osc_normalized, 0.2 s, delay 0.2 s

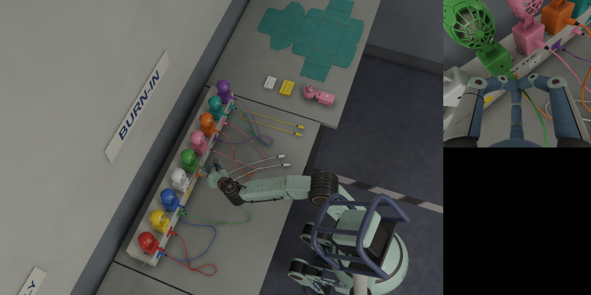R 669 0 125, 72 -43 -54, -69 -45 -57, 1, tips 0 -6 130, 9 4 133, -9 3 133. Base. Camera 211 709 1868, 22 -42 -88, -92 -40 -4

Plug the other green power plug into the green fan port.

[0.027, -0.001, -0.022, 0.004, -0.001, 0.000, 1.00, 0.000, 0.000, 0.000, 0.000, 0.000, 0.000, 0.000, 0.000, 0.000, 0.000, 0.000, 0.000]
